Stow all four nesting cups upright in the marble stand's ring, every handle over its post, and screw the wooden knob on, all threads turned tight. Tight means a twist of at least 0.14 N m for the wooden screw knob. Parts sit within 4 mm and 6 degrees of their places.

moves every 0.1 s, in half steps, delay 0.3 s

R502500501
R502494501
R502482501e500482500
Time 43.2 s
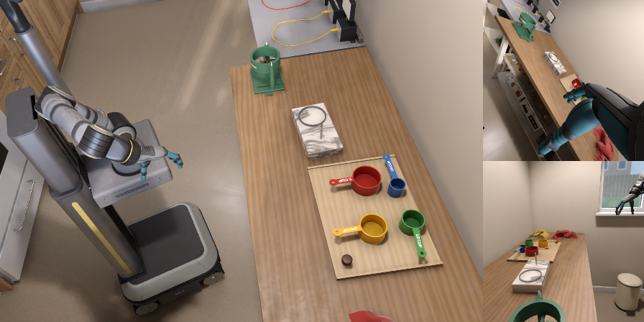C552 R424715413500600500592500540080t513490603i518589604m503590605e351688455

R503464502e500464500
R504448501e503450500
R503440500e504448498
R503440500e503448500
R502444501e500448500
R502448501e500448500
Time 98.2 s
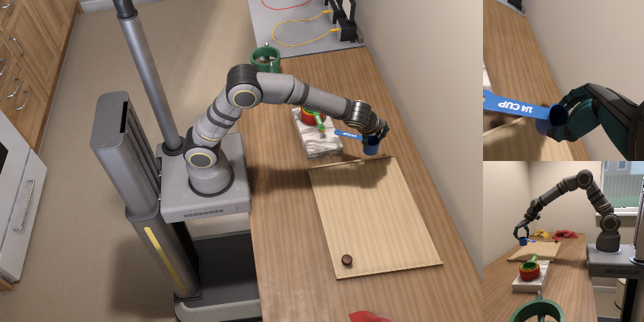C552 R575749458500600499578501563040t512512604i518565606m503565605e485670439

R435500592502394501500
R437500590500394503500
R437500590500394503500
R437500590499394502500
R435500592500394500500
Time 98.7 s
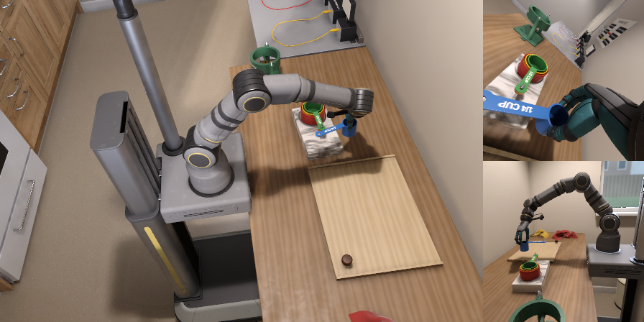C552 R560749481500600499500501600040t512512604i518565606m503565605e491674438

R435500592500396500500
R438500588500398500500
R445500578499410502500
R452500564499424502500
R464500548500444500500
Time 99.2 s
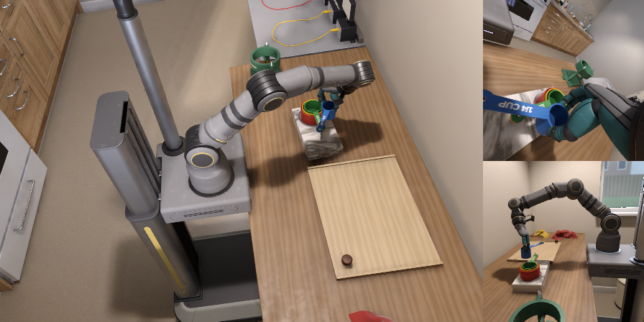C552 R547749499501600499433502574040t512512604i518565606m503565605e498681446

R475498532500462500500
R487498515500480500500
Rt502515497i499490498m501495499
R500500500500498500500
hold
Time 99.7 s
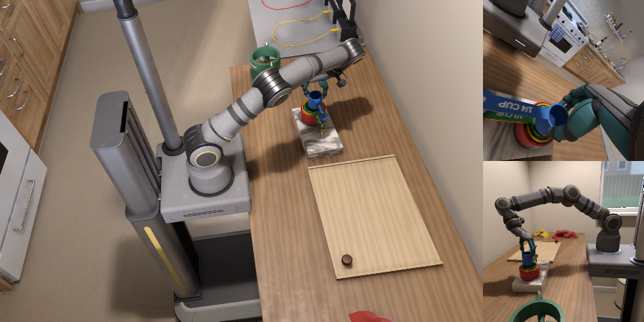C552 R538749512501600499406502534040t512512604i518565606m503565605e502690458

Rt501516498
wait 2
R497498498497500500500
R494498498495500504500
R493504500
R496512499
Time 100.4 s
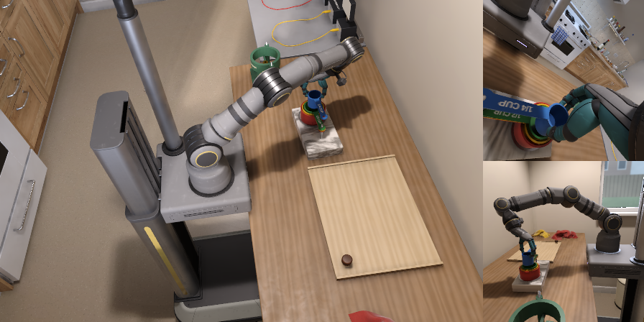C552 R538749512501600499405502532041t513511604i518565605m504565605e502691460

R498524499
R500534497
R501536498
R501532498
R500526497
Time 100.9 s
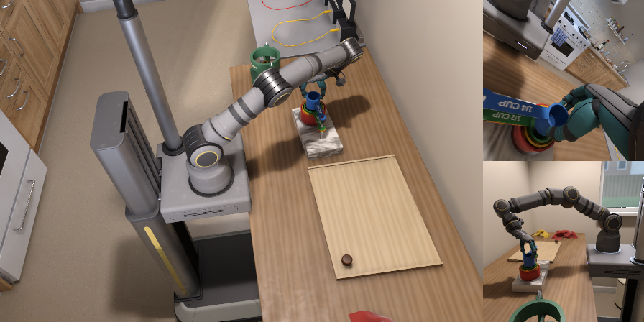C552 R537751512500600496405501532041t513511604i518565605m504565605e502692460

R500522497
R501516498
R501510498
hold
hold
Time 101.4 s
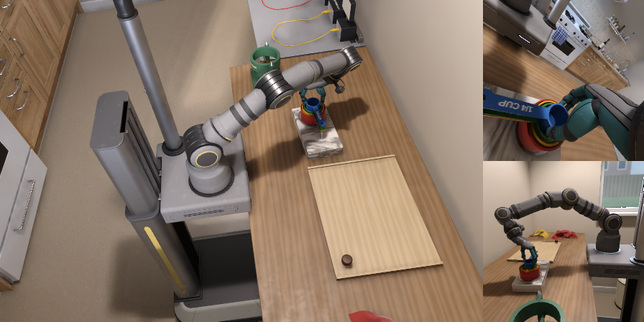C552 R537758512500600496405501532041t513511604i518565605m504565605e503694460

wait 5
Rt500508499i499495499m500498499
Rt500499500i500499500m500499500
Ri500501500m500501500
Rt500499500i500502500m500502500
Rt500499500i500502500m500503500
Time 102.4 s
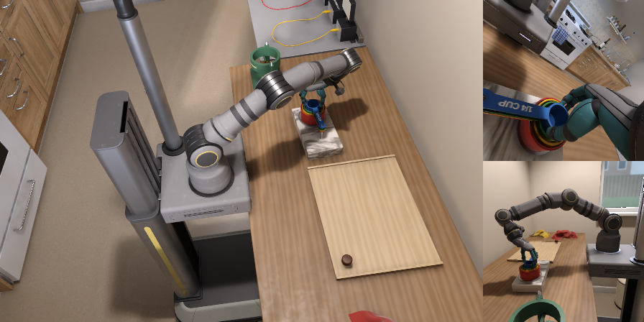C552 R537760512500600497405501532041t513511604i518565605m504565605e504695460

Rt500498500i500503500m500503500
Rt500494500i500507500m500507500
Rt500495500
Rt500497500
hold
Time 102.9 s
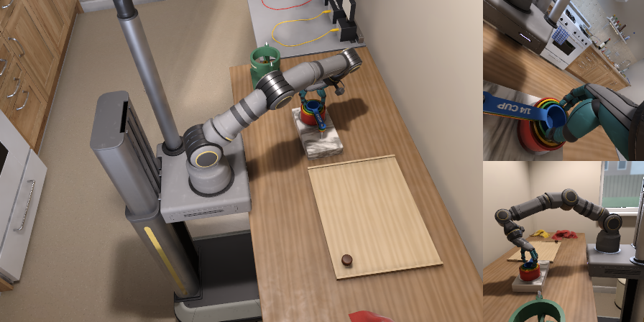C552 R537760512500600496405501532047t513509604i518568605m504568605e504695460

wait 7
R501492496
R500486490
R503484475
R504488459
R509494443
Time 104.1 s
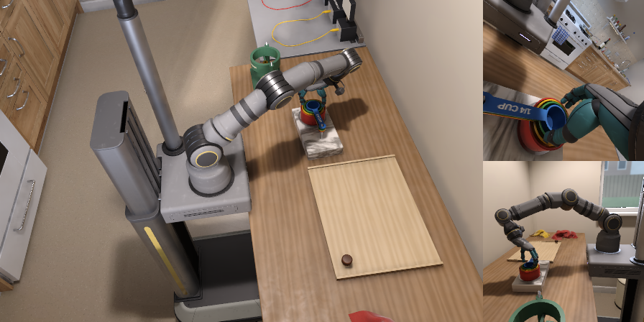C552 R537759512500600496405501532057t513504604i518574605m503574605e504694460

R509496435
R511500429e494476471
R510500431
R508502437
R505504447
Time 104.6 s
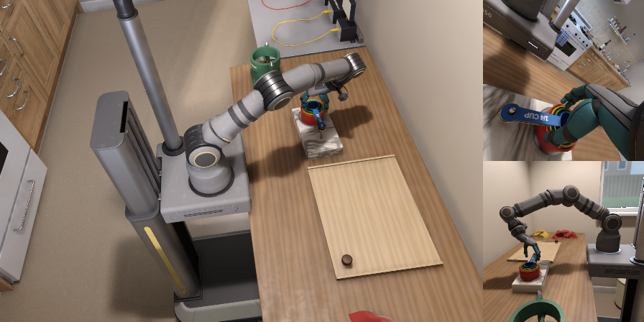C552 R538757502500600497405501532057t513504604i518574605m503574605e503690455

R502508462
R499512480
R495510489
R493504495
R492500497
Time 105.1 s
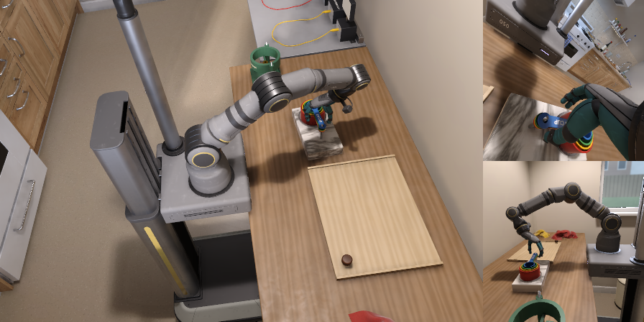C552 R540759490500600497405501532057t513504604i518574605m503574605e501686449

R492498497
R494498498
R494500498
hold
hold
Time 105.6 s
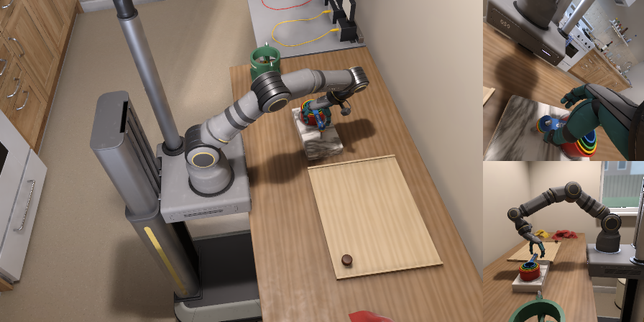C552 R538759489500600497405501532057t513504604i518574605m503574605e501685449

R501498498
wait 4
R500482497
R500464493500502500500
R503456468500516500500
R505462440500534500500
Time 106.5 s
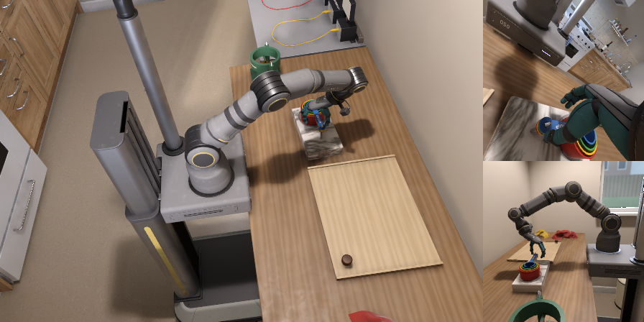C552 R538759489500600497405501532057t513504604i518574605m503574605e501685448

R510476406500552500500
R511488388500564500500
R510496378500570500500
R511500373500572500500
R511500373500572500500
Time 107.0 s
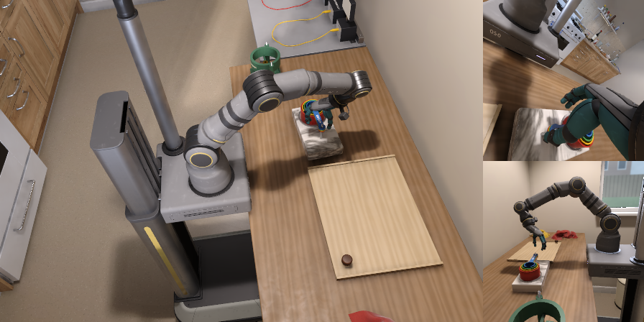C552 R539752478499600497415501552057t513504604i518574605m503574605e496679443

R511500373503572500500
R510498375501572498500
R510498375500574500500
R510500375500572500500
R513500374500572500500
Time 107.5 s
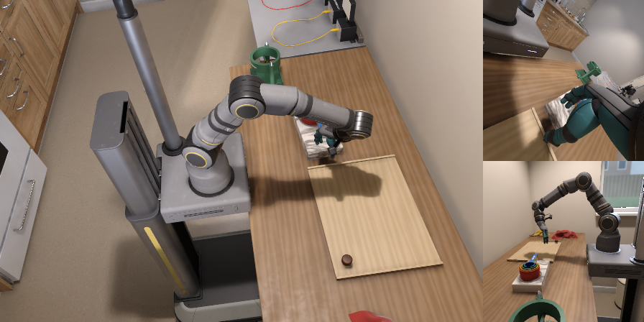C552 R541752450498600498455501589057t513504604i518574605m503574605e487672431

R511500373500572500500
R511500373500572500500
R510500375500572497500
R512500376500572497500
R512498376498572499500
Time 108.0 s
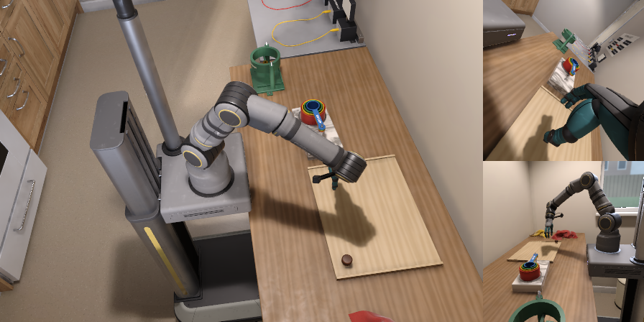C552 R543752423498600500510500600057t513504604i518574605m504574605e481669423

R512500376498572499500
R512504376498572499500
R510512378498572499500
R510536385498568499500
R510562399498558499500
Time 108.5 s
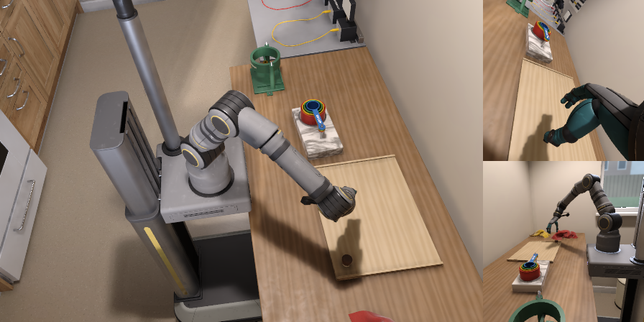C552 R545752395499600500561500579057t513504604i518574605m504574605e478670417

R506582429498542499500
R504588459498524499500
R503574485498510499500
R502552497
R500528500
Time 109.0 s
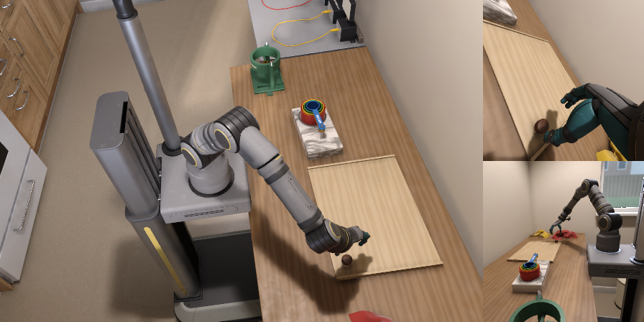C552 R547763373499600501589500545057t513504605i518574605m504574605e480676409

hold
hold
hold
hold
hold
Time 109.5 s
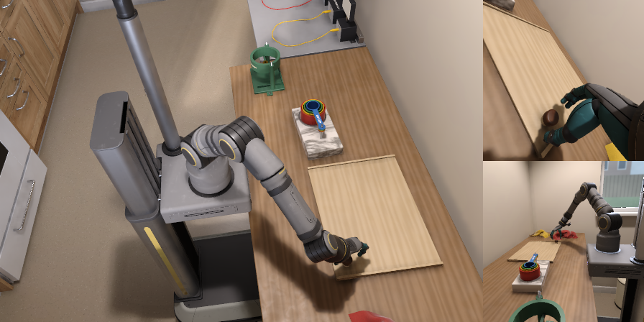C552 R547772372500600500590500543057t513504605i518574605m504574605e482680405

hold
R503516502t500505500i500495500m500495500
R505530503
R505534503t500505500i500495500m500495500e516516494
R503526502t500505500i500495500m500495500
Rt500504500i500495500m500495500
Rt500504500i500495500m500495500
Rt500504500i500495500m500495500
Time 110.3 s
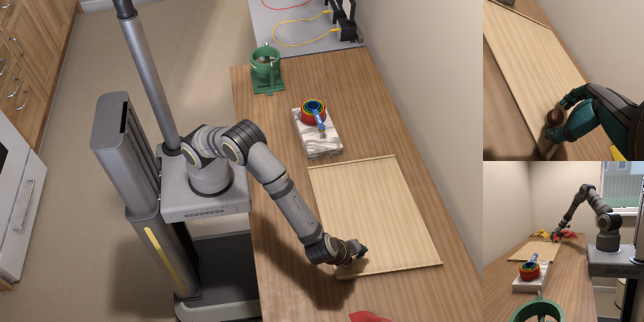C552 R548776372500600500590500543047t513509605i518569605m504569605e484682404

Rt500504500i500495500m500496500
R502500501t500504500i500495500m500495500
Rt500504500i500495500m500496500
Rt500504500i500495500m500496500
Rt500505500i500495500m500496500
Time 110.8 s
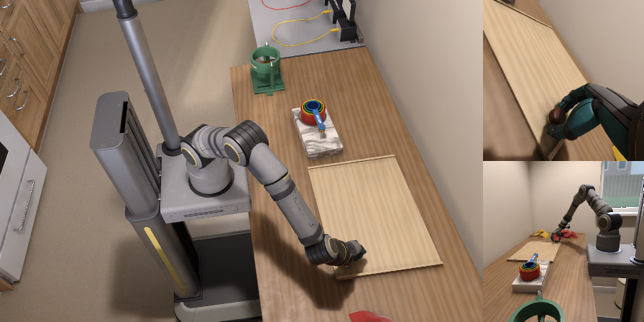C552 R548778372500600500590500543034t513515605i518561605m504561605e485682404

Rt500505500i500495500m500496500
Rt499500500i500499500m500496500
Rm500495500
Rt500506499i500495499m500499500
Rt501515497i500490498m500498499
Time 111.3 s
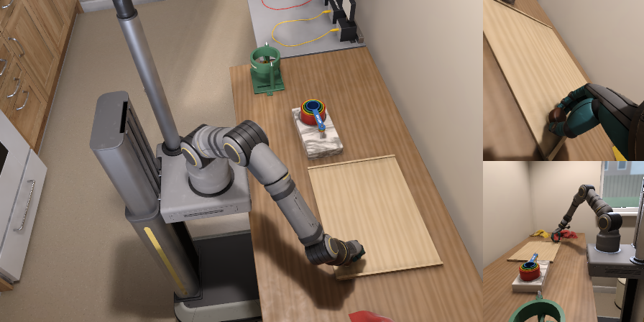C552 R548778372500600500590500543024t513519605i518556606m504555605e485682404

Rt502518495i499489497m500498498
R500500500m500497498
R500498500t502518495i499488496m500495498
R500482500
R500462500i500487496
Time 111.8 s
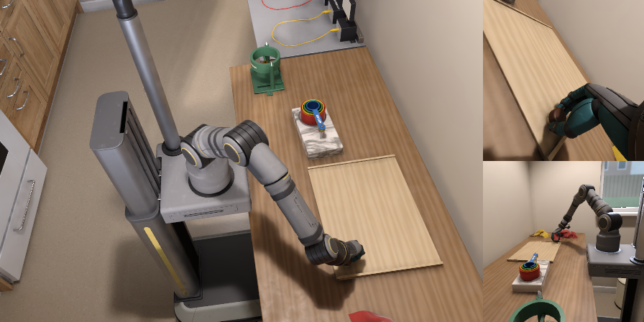C552 R548778372500600500590500543022t512520604i518555606m504555605e485682404

R500432503
R501408508500496500500t502518495i499487496m500494498
R500388524500486500500t502519495
R498382545500474500500i499486495
R495400573500456500500t503521494i499485495
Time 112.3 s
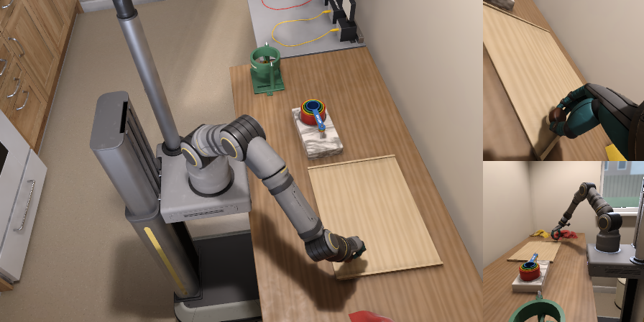C552 R548770372500600500590500543021t512521604i519555606m503554605e483680406

R494424596498442499500t503522494i499484495m501494498
R494456613498432499500
R492476622498428499500
R493492625498424499500
R495498626498424499500
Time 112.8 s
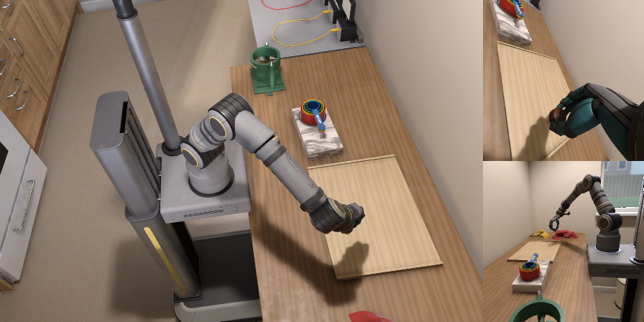C552 R547748386501600499574500567021t512521605i519555606m503554605e477671415

R493500627500424497500
R492500626501424498500
R491500624501424498500
R491500624501426498500
R494500623500426497500
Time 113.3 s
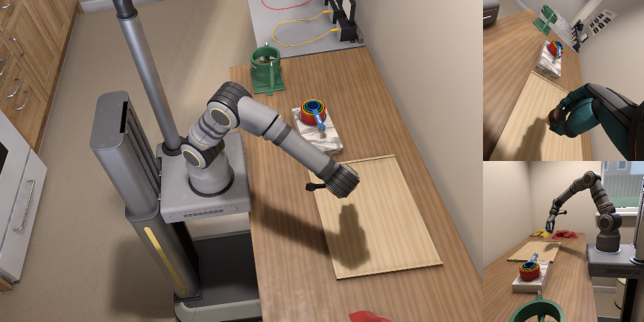C552 R546747413504600498526501596021t512521605i519555606m504554605e477668421

R493500625500426497500
R494500623501426498500
R492498622502426497500
R492498622504426498500
R492500622502426497500
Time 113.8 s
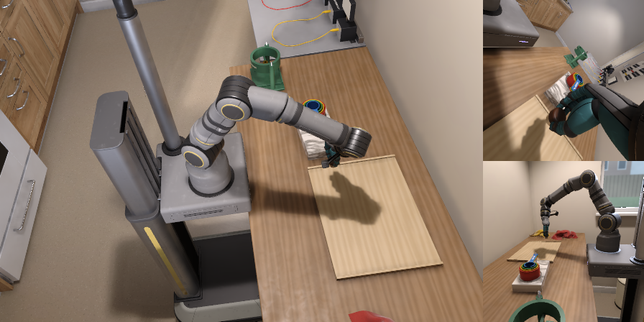C552 R544747441506600500469501595021t512521605i519555606m504554605e481668427

R494500623502426497500t504522493i498484494
R494500620502428497500
R493498607503436500500
R494500591503446500500
R496500565503460500500
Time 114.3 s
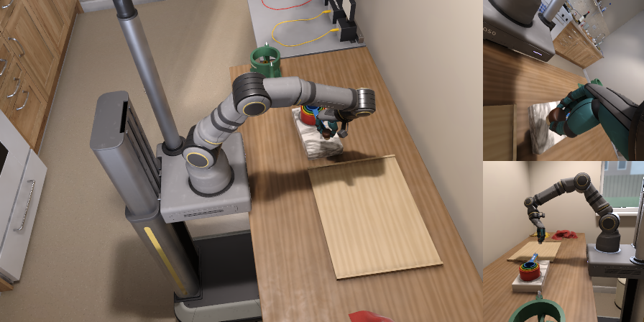C552 R543747468506600505423501563021t513521605i518555606m504554605e489673434

R498500545501472498500
R499498522
hold
hold
hold
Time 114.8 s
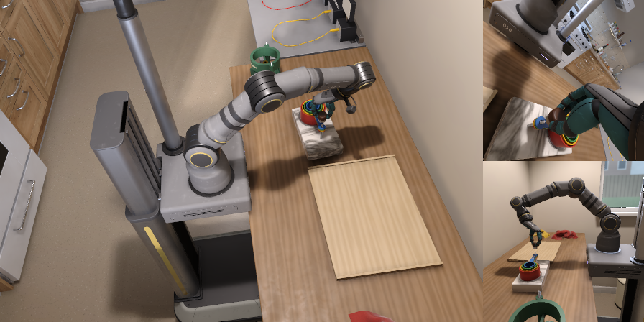C552 R542747486504600508406501533021t514521605i517555606m504554605e497680443

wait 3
R501500498489498505500
R501500498480498511500
R503506500481498509500
R503512500t501522493
R501518498
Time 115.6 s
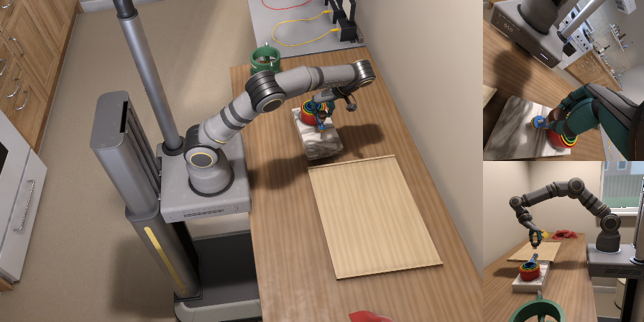C552 R542747486503600507405501532021t514521605i517555606m504554605e498680444

R498522499
R498524499
R500522500
R501518498
R501514498
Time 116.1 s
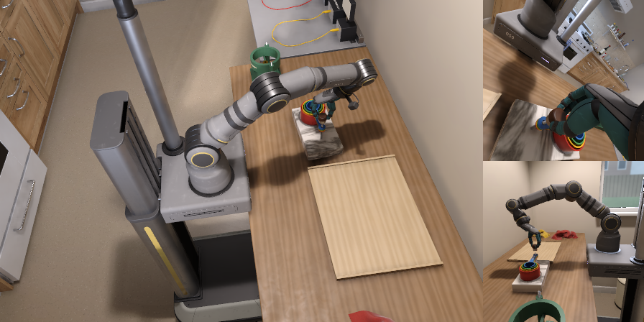C552 R542750486499600499405500531021t513521605i517555606m504554605e501684447

R500512497
R498508499
R500504500
R500502500
hold
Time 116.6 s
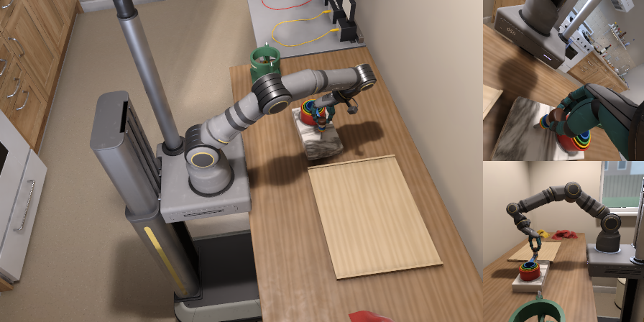C552 R542754486499600499405500531021t513520605i517555606m504554605e501685447

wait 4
R500502500500518500500
R500502500500540500500
R502502501500572500500
R502502501500598500500
R502502501500620500500e442440471
